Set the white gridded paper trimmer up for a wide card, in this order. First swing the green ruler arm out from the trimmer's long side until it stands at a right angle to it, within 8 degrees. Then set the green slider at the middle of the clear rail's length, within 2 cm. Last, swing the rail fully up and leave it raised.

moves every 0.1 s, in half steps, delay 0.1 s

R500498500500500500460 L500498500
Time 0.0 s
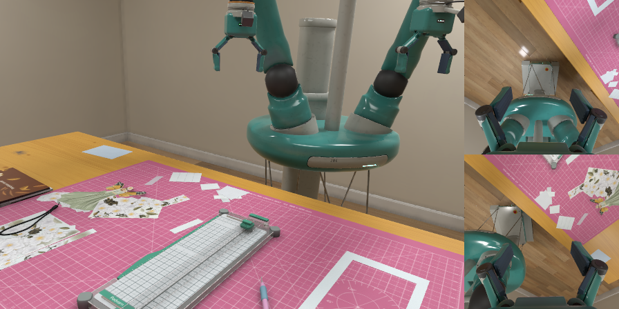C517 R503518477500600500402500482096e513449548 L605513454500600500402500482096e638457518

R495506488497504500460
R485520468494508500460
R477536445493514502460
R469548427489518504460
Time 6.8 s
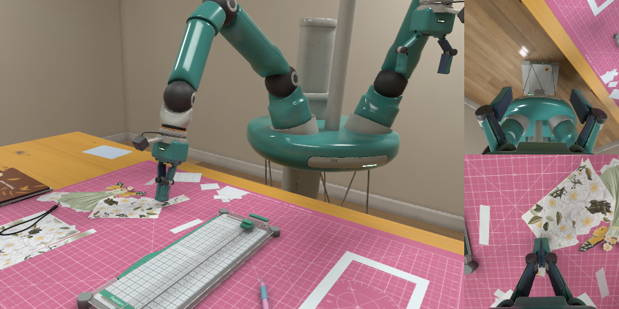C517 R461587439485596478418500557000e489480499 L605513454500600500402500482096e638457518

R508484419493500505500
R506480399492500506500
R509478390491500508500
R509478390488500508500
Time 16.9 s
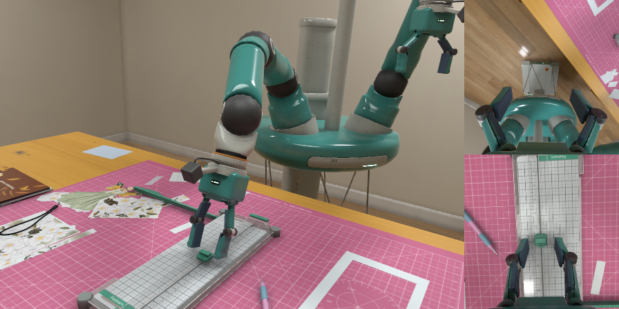C517 R491584384479593469418500557046e512505469 L605513454500600500402500482096e638457518

R499516499500500500460
R499512499500500500460
R499502499500500500460
R500502500500500500460
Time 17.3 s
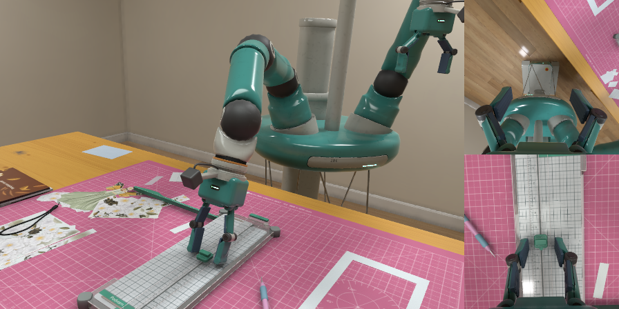C517 R491586384479593469418500557043e512506469 L605513454500600500402500482096e638457518

R499502501500500500464
hold
R500504500
R500514500
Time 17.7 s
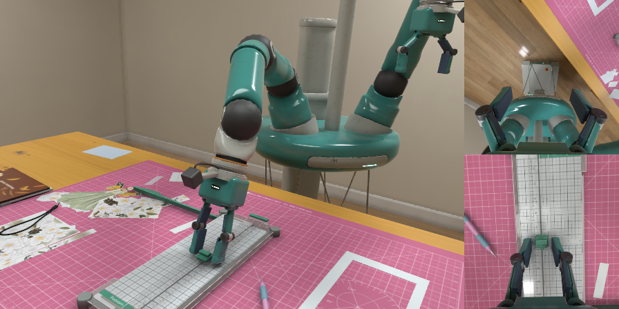C517 R491586384479593469418500557035e512507468 L606513454500600500402500482096e638457518

R501522499501500501500
R505524497506500505500
R508522494511500512500
R508520494514500518500
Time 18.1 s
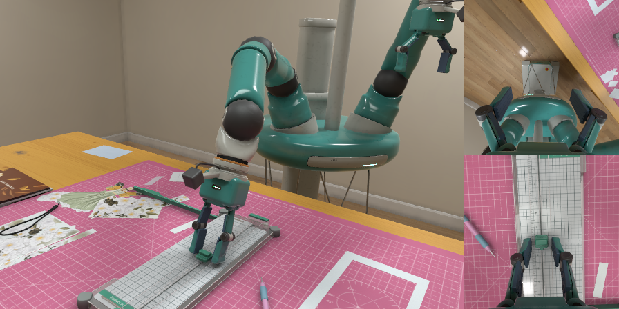C517 R491586383476593471418496557035e514509467 L605512455500600500402500483096e638457518

R508516494514500520500
R505510497511500515500
R500504500
R500502500503500503500
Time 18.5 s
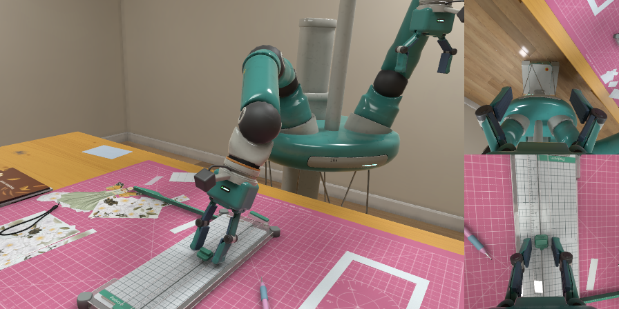C517 R491585383466591477419484556035e518512465 L605513454500600500402500482096e638457518

hold
hold
R500498500500500500500
hold
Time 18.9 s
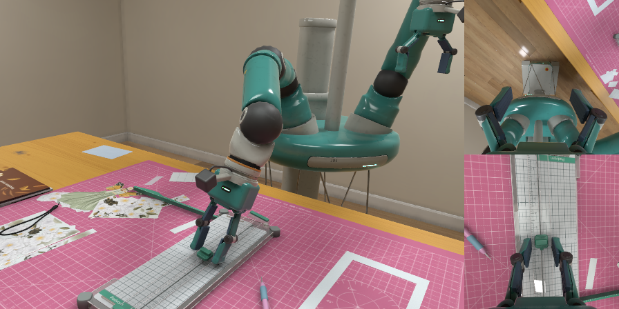C517 R491585383466591478419483556035e518513465 L605513454500600500402500483096e638457518

hold
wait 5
R500498500500500500512
hold
hold
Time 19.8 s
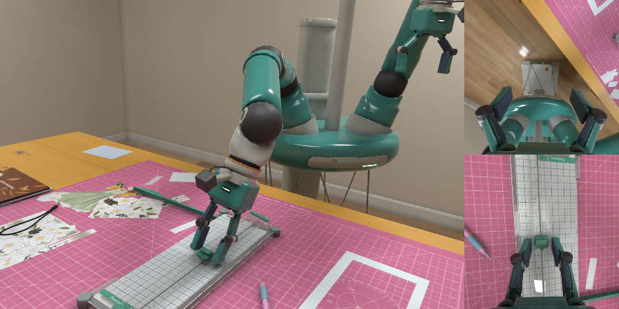C517 R491585383466591478419483556039e518513465 L605513454500600500402500482096e638457518

hold
hold
R499500501494500492500
R499502501486500480500
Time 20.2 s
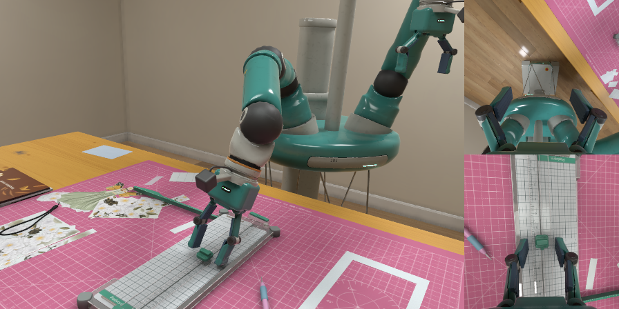C517 R491585383468592476419486556047e517511466 L606513454500600500402500482096e638457518

R500502500484500475500
R504498498486500480500
R505490497491500486500
R504480498492500491500
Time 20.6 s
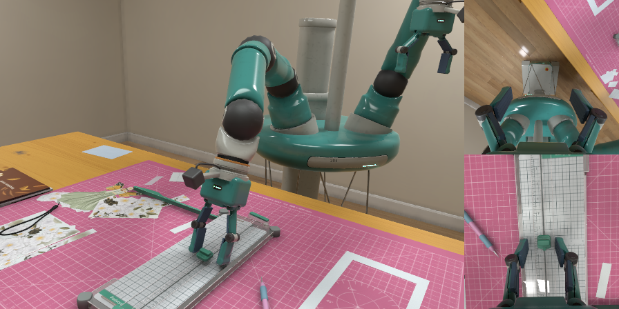C517 R492585383481593468418503557048e512506469 L605513454500600500402500482096e638457518

R505472497492498491500
R510468495494498489500
R512470492492500488500
R516474490492500488500
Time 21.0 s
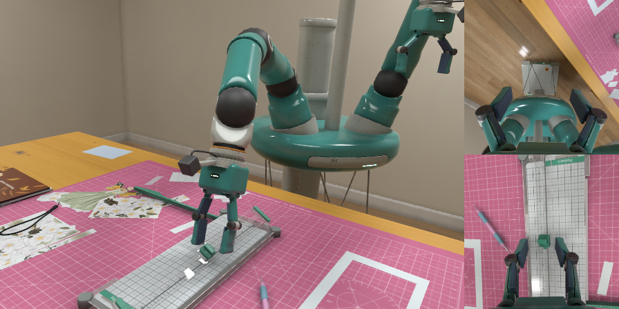C517 R493580382488592463418511556048e511503470 L605513454500600500402500482096e638457518

R520480486494500492500
R526488483
R529496483
R526498483
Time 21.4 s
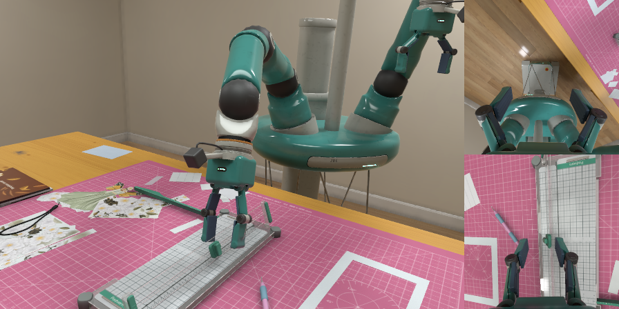C517 R499577378492591460419517556047e513502470 L605513454500600500402500482096e638457518

R519496487
R514496491
R508496494
hold
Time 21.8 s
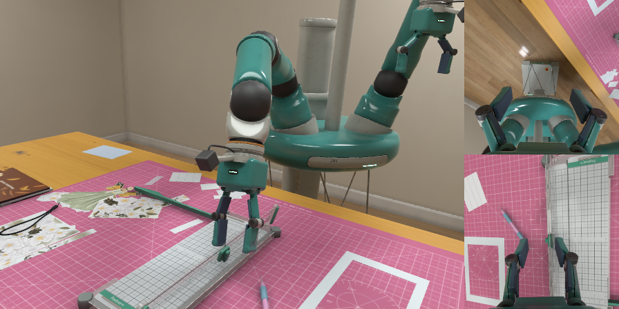C517 R502577376492591460419517556048e515505468 L605513454500600500402500482096e638457518

hold
R500478506500500500522
R499456513501500499540
R504440538506500500540
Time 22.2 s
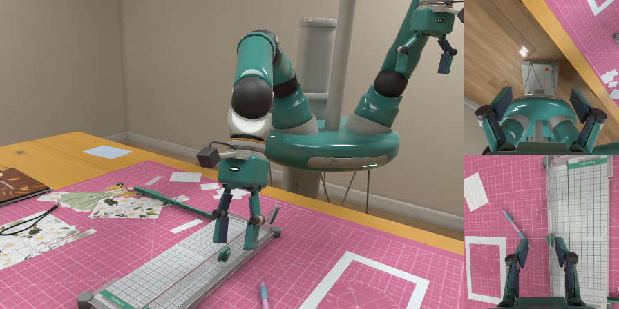C517 R502572377492591460419517556049e515501469 L605513454500600500402500482096e638457518

R511436563511500502540
R516438578516498503537
R517448584519498503500
R516460576517500502500
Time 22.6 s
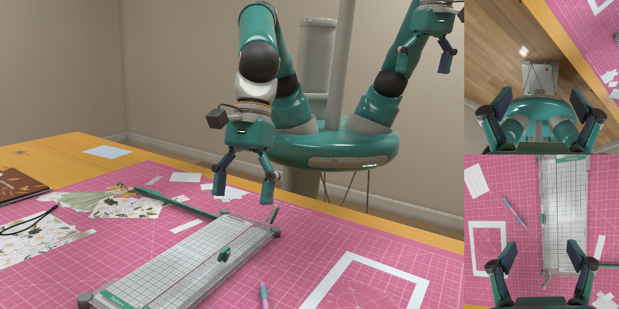C517 R505560392490595470418510557095e514484479 L605513454500600500402500482096e638457518

R513470557514500502500
R506482532
R501492511
R500498503
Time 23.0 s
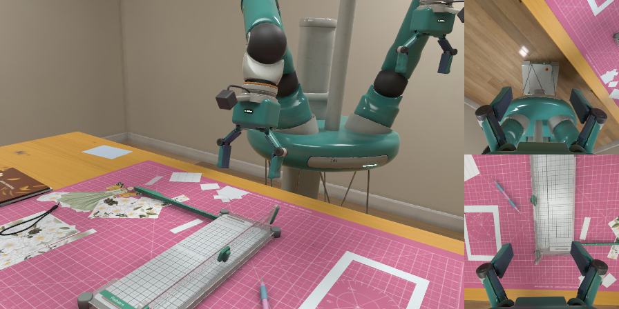C517 R507556400489596475418505557096e514478483 L605513454500600500402500482096e638457518

hold
hold
hold
hold
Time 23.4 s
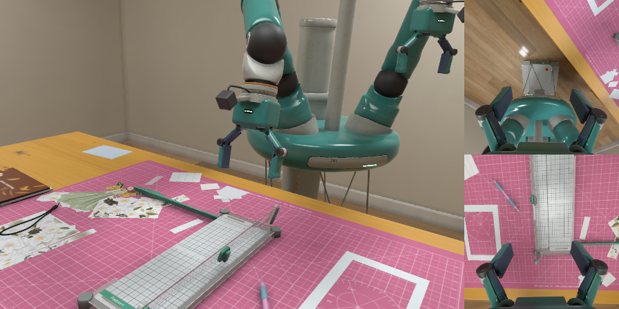C517 R507556400489596476418505557096e514478483 L605513454500600500402500482096e638457518

hold
hold
hold
hold
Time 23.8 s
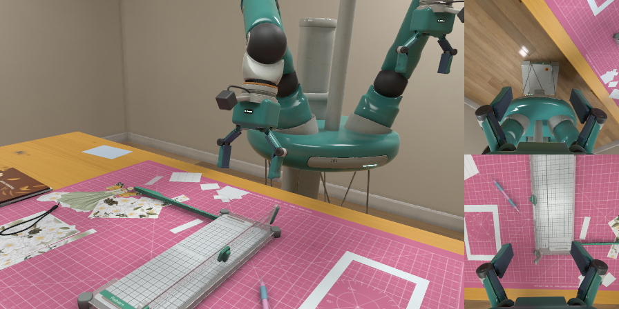C517 R507556400489596476418505557096e514478483 L605513454500600500402500482096e638457518

done
